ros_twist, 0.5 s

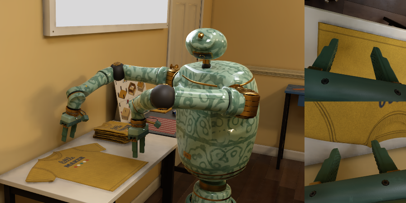R 567 -401 79, 13 -16 -98, 78 63 1, 55. L 339 -105 75, -2 4 -100, 79 62 1, 58. Base. Camera 1050 1300 685, -47 -85 -23, -88 47 4

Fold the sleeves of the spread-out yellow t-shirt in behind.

right_twist: {linear: {x: 0.000, y: -0.004, z: -0.003}, angular: {x: -0.01, y: 0.00, z: -0.01}}
right_gripper: {position: 0.055}
left_twist: {linear: {x: -0.004, y: -0.004, z: -0.004}, angular: {x: 0.00, y: 0.00, z: -0.01}}
left_gripper: {position: 0.055}
cmd_vel: {linear: {x: 0.000, y: 0.000}, angular: {z: 0.000}}
